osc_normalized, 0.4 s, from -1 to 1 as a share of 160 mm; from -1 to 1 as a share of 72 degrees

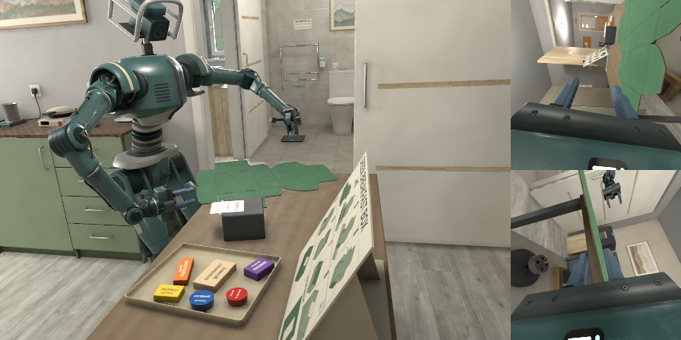R 315 -190 0, 43 90 0, 1 -1 100, 30. L 468 294 142, 38 -93 -1, 15 7 -99, 60. Base. Camera 1205 -1227 522, -49 81 -31, 87 50 -6

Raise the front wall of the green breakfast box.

[0.078, 0.174, 0.008, 0.000, 0.000, 0.000, 0.59, 0.000, 0.000, 0.000, 0.000, 0.000, 0.000, -0.09, 0.000, 0.000, 0.000]
